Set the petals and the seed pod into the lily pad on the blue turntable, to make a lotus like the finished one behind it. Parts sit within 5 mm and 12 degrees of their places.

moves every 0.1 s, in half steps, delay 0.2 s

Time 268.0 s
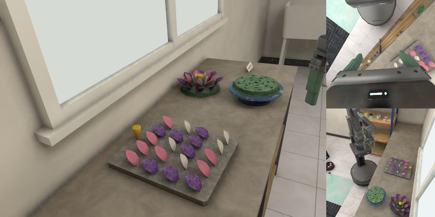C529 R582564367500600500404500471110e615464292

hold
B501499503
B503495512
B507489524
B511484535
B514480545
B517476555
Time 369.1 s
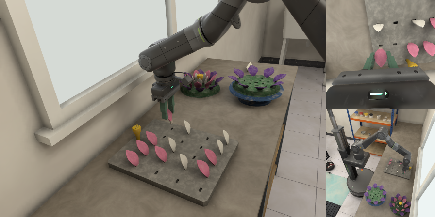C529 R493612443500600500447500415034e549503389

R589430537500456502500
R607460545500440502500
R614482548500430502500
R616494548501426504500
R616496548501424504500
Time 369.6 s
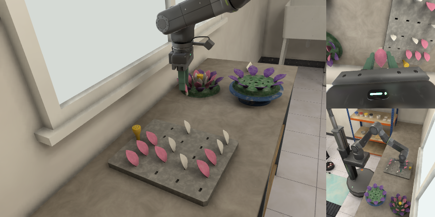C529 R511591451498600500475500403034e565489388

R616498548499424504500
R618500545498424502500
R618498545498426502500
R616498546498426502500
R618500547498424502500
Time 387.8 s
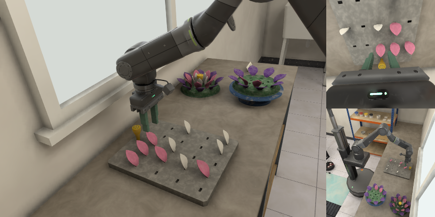C529 R478611420500600500447500415040e543502376

hold
hold
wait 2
R502498502
hold
hold
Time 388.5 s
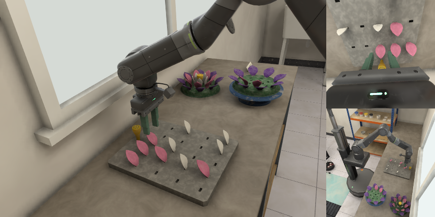C529 R478613420500600500447500415040e542503376

hold
R502512500
R502526500
R502538500
R502542500
R502534500
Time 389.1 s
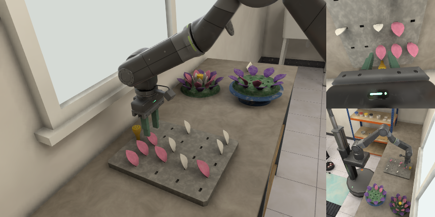C529 R479616420500600500447500415040e541505377

R502522500
hold
R502502500
hold
hold
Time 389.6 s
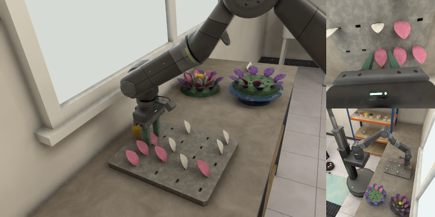C529 R478624420500600500447500415040e539508378

R502498500500500500488
hold
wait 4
R502490498
R502478498
R502452500
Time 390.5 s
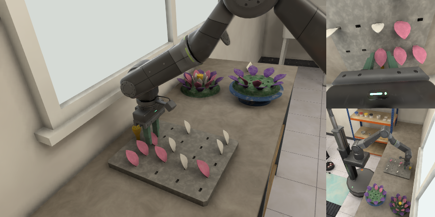C529 R479624420500600500447500415034e539508378

R502422500
R512398508
R524388519
R545398538
R569422557
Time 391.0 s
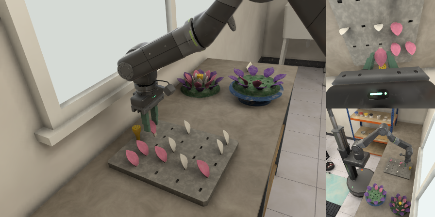C529 R479608421500600500447500415034e545501376

R586452572502500500500
R594476579502498502500
R598490580503498504500
R599496582
R599498582502500502500
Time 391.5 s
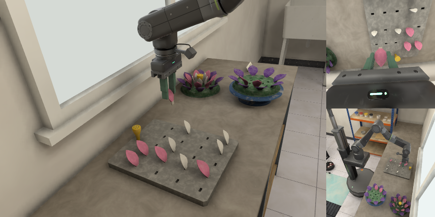C529 R498590437499600501448500415034e559490381

R598500580502500502500
R598498580503498504500
R597498582503498504500
R599500582
R596500580502500502500
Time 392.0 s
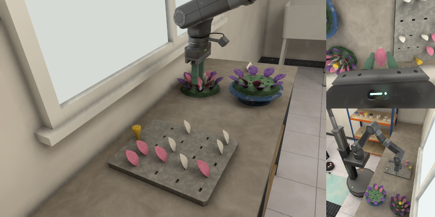C529 R524590459496600502449499414034e572486391

R596498580503500504500
R596496580503500504500
R598498580502498502500
R598500578504498501500
R593508577
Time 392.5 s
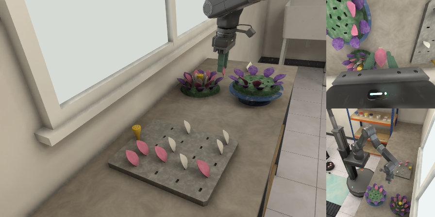C529 R550590482493600503449499414034e583488403

R586520570502500502500
R566536554
R536552527
R514552507
R502536500
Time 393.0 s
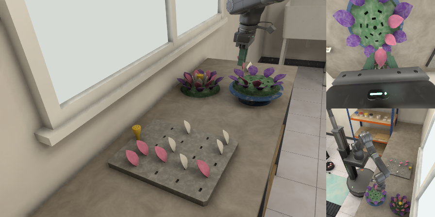C529 R574595502491599505450500413034e593496416

R502518498
hold
hold
hold
hold
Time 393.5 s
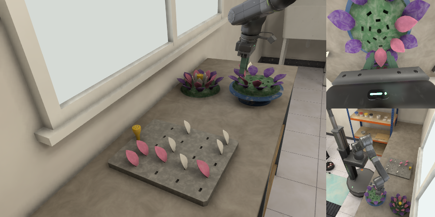C529 R575604503491599505450500413034e592499420

hold
R499498496
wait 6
R500500498
R502504498
R502506498
R502508498
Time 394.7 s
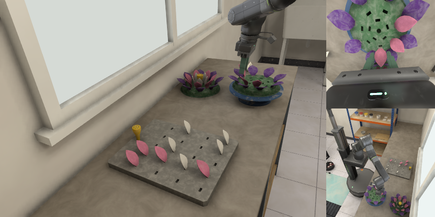C529 R575604503491599505450500413034e592499420

R500510498
R500510498
R501508496
R501508496
R502508498
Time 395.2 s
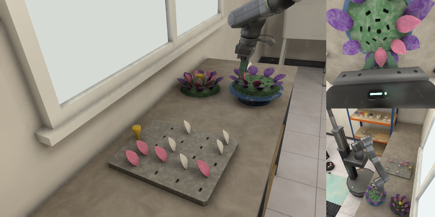C529 R575607503491599505450500413034e592501421

R500506498500500502500
R500504498
hold
hold
R502498498500500500510
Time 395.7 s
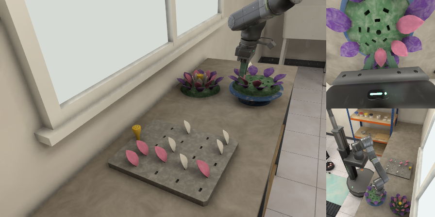C529 R575609503491599505450500413034e592501422

R502498498500500500506
hold
hold
hold
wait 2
R500488498
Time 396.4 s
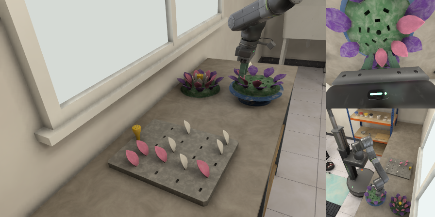C529 R575609503491599505450500413040e592501422

R500474498
R494452483
R484432460
R467438429500500498500
R453464401
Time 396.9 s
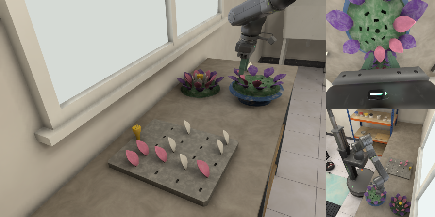C529 R574602501491599505450500414040e592499419

R444486385500500498500
R442494379498500498500
R442498377497502496500
R444498379497502496500
R444498379
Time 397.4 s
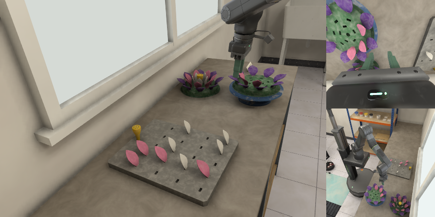C529 R560595473493600505450500414040e589484400

R444498379498500498500
R442498377497500496500
R442498379
R442498379498502498500
R444498379496502499500
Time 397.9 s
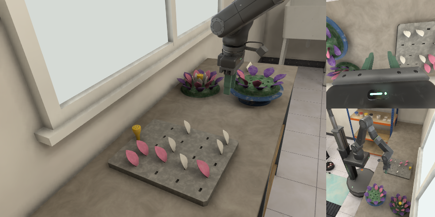C529 R545595441496600503449501414040e585476381

R442500379495500497500
R442500379
R442502379498500498500
R443506381498502498500
R446522389498502498500
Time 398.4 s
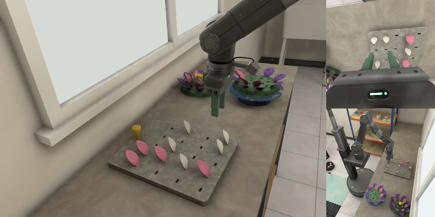C529 R529595408498600502448501414040e581473365

R450542398498500498500
R462556422
R478566453
R490558482498500500500
R497540496
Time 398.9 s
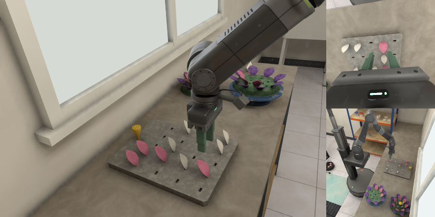C529 R517605382500600501448501415040e572475355

R502520500
hold
hold
hold
hold
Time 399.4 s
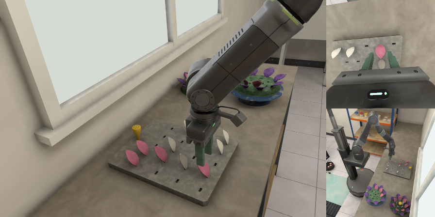C529 R516613381500600500448500415040e564480355

hold
hold
R502500502
hold
R502500502
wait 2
R502510500
R502524500
R502538500
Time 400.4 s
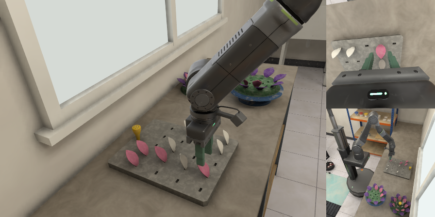C529 R516613381500600500448500415040e564480355

R502542500
R502534500
R502522500
R502510500
hold
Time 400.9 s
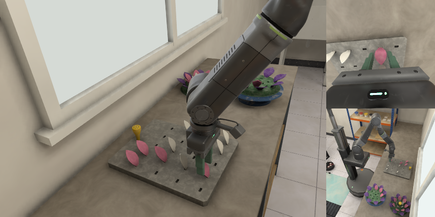C529 R516622381500600500448500415040e557484356

hold
R502498500500500500488
hold
hold
hold
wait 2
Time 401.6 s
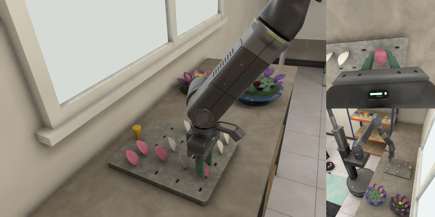C529 R516624381500600500448500415038e556485357

R502496500
R502484500
R502466502
R502434502
R505408505500502500500
R512390520500506500500
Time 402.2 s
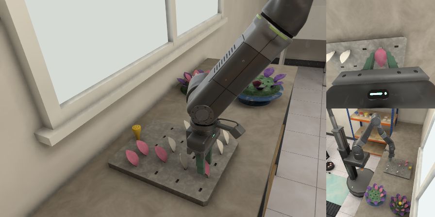C529 R516620381500600500448500415034e559483356

R525390542500510500500
R539410570500514502500
R552440593500520502500
R559468608502522502500
R562488614504522501500
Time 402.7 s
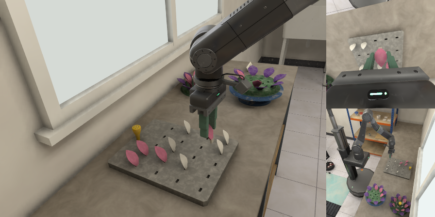C529 R521594390499600500442500419034e580472356

R563498616504524501500
R563502616502524502500
R565502615502524502500
R565500615504524501500
R565502615504524501500
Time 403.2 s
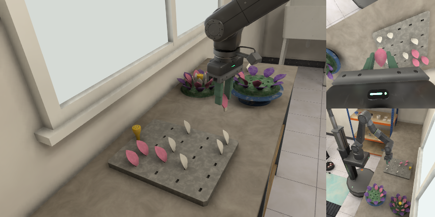C529 R537590420497600502426499433034e586471367

R563502616504524501500
R563502616504522499500
R565500615504522499500
R565502615504524501500
R564500613504524501500
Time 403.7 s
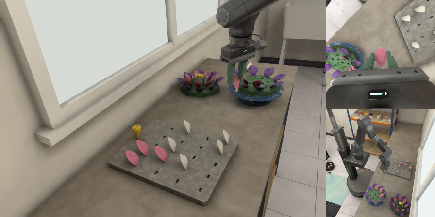C529 R554590452497600505413500451034e589475383

R562500614504524501500
R562500614504524501500
R562500614504522499500
R564502611504520499500
R560512604504516499500
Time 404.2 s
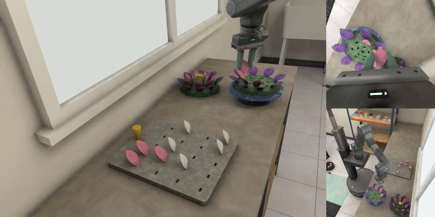C529 R571590483497600508404499472034e592484401

R554526593504512499500
R535544560502508500500
R516556527
R503546505
R502530500
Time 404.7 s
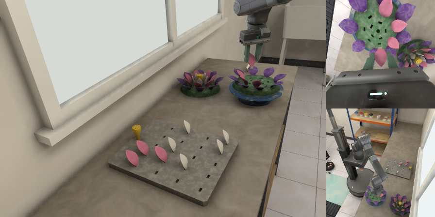C529 R585596509499600510401500485034e596498420

R501512496
hold
hold
hold
hold
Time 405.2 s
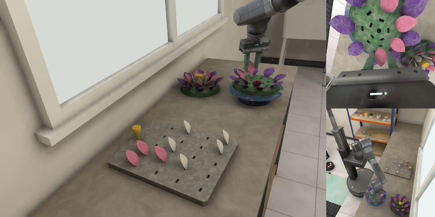C529 R586604510499599510401500485034e595501423

hold
hold
R499498496
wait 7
R502502498
R502508498
R502510498
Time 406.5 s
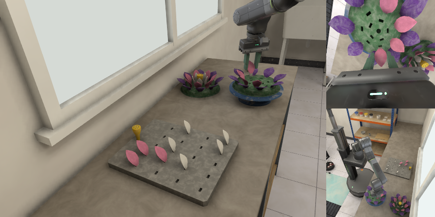C529 R586604510499599510401500485034e595501423

R501510496
R501510496
R500510498
R500508498
R502506498
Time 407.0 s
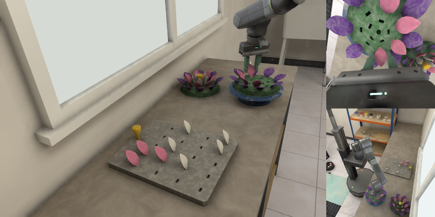C529 R586607510499599510401500485034e595502424

R502504498
R502504498
hold
hold
R500498498500500502510
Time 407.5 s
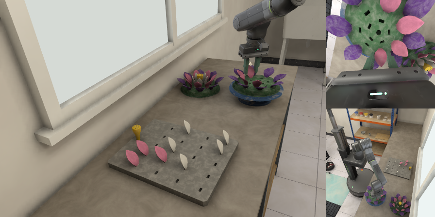C529 R586609510499599510401500485034e594503425

R500498498500500502506
hold
hold
R502496498
R501484496
R499468494
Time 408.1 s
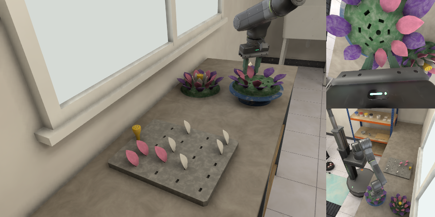C529 R586609510498599510401500485040e595503425

R486446480502498500500
R468432464500496498500
R444444436500492498500
R423470414498486500500
R412488402498480500500
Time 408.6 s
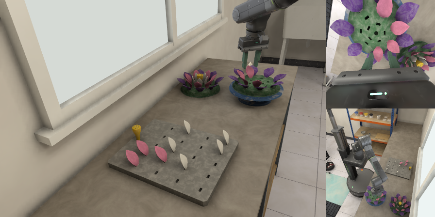C529 R582599506498599510401500484040e594497419

R412496400496478499500
R412498400496476499500
R412498400496476501500
R414498399498476500500
R414498399498476498500
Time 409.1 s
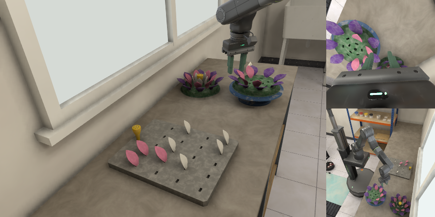C529 R560595481498600508406501466040e586487403

R412498400496476499500
R412500400496476499500
R412498400498476498500
R412498400498476500500
R414498401496476501500
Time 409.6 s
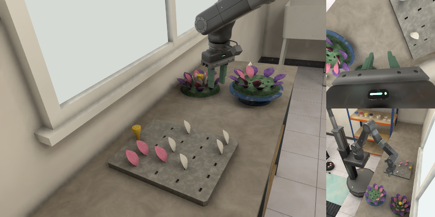C529 R536595455498600505416501446040e577482388

R414498401496476499500
R412500402498476498500
R412500402498476498500
R414504401498476498500
R417510403498476498500
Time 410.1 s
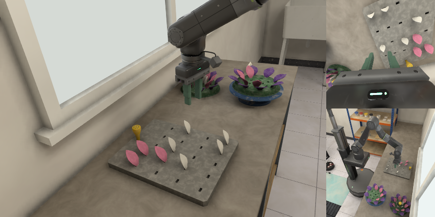C529 R512595428498600502430500428040e568482375

R422528410498480498500
R431548422498484500500
R452560447498490500500
R476562470
R494550489
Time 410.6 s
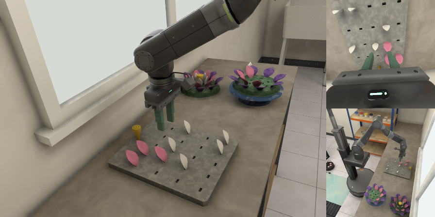C529 R490602403500600501446501416040e554488365

R502532498
R502514500
hold
hold
hold
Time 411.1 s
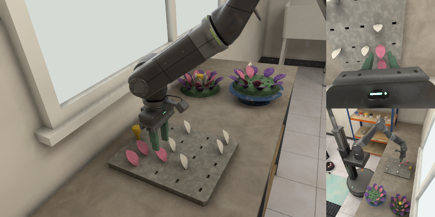C529 R486613399500600500447500415040e548494365

hold
R502498502
R503500504
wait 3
R502510500
R502524500
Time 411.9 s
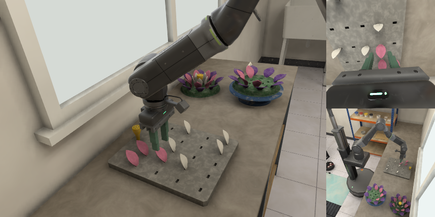C529 R486613400500600500447500415040e547494365

R502538500
R502542500
R502534500
R504522499
hold
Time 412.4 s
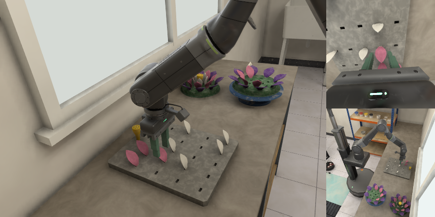C529 R486621400500600500447500415040e544498366

R502502500
hold
hold
R502498500500500500488
hold
